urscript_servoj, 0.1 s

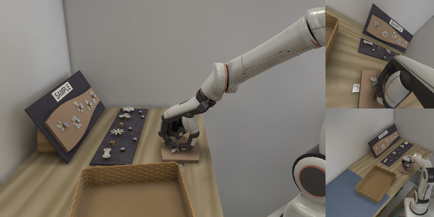R joints 85 -16 139 24 27 -50, 162 -425 14, 1 -1 -100, 40 -92 2, 0, tips 25 52 155, 26 78 157, 9 62 104, -14 57 93, -30 56 83. Torso joints 321. Base. Camera 699 259 482, -54 -77 -35, -82 58 -1
servoj([1.4856, -0.2717, 2.4184, 0.4121, 0.4742, -0.8737])
rq_move(255)
set_thumb([0.025, 0.052, 0.155])
set_index([0.026, 0.078, 0.157])
set_middle([0.009, 0.062, 0.104])
set_ring([-0.014, 0.057, 0.093])
set_little([-0.030, 0.056, 0.083])
set_torso([0.321])
set_base([0.000, 0.000, 0.0000])

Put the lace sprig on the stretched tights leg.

set_thumb([0.025, 0.050, 0.155])
set_index([0.026, 0.079, 0.157])
set_middle([0.008, 0.061, 0.104])
